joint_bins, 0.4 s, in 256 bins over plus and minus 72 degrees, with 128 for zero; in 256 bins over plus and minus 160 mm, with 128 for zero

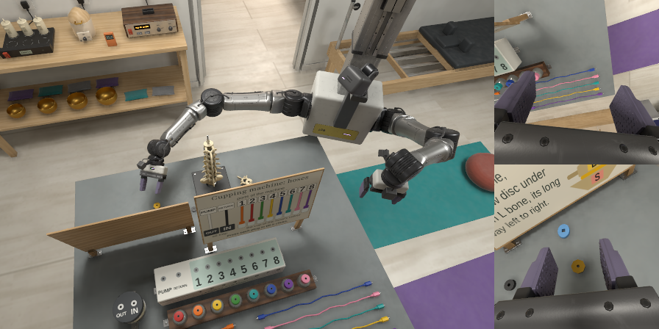R joints 103 78 -108 57 -50 35 -42, 583 -744 124, 86 1 -51, 1 -100 0, 54. L joints 128 12 -100 56 -57 109 -133, 561 80 393, 0 0 -100, 0 100 0, 94. Torso joints 336. Base. Camera 1104 -295 1258, -54 -6 -84, -20 98 5

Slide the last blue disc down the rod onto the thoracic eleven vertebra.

128 128 128 128 128 128 128 147 128 128 128 128 128 128 128 255 128 192 161 127
